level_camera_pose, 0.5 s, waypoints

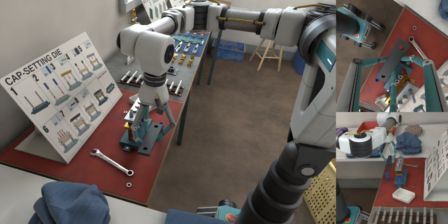R -7 514 546, 0 100 0, -97 0 25, 49, tips 0 -23 199, 26 22 200, -27 22 200. Base. Camera 597, 6 60 80, 100 -9 0
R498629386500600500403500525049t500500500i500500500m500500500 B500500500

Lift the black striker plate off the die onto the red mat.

R501646382500600500403500525033t500525492i500485498m499486499
